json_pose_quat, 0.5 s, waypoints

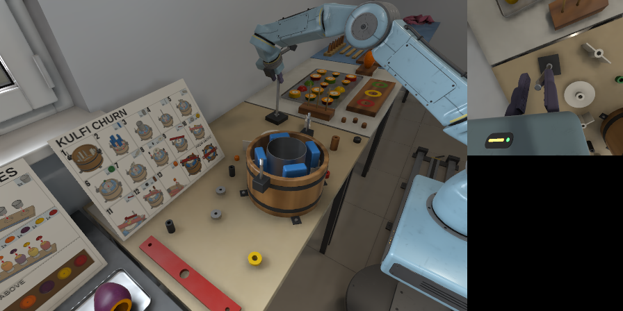R 708 -197 180, -6 -50 -87, -99 14 -1, 25. Base. Camera 241 643 564, 52 -59 -62, -78 -62 -6
{"arm": {"position": [0.708, -0.197, 0.180], "rotation": [0.191, 0.634, -0.729, 0.174], "gripper": 0.025}, "base": [0.000, 0.000, 0.000]}

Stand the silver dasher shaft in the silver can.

{"arm": {"gripper": 0.000}, "base": [0.000, -0.001, 0.000]}
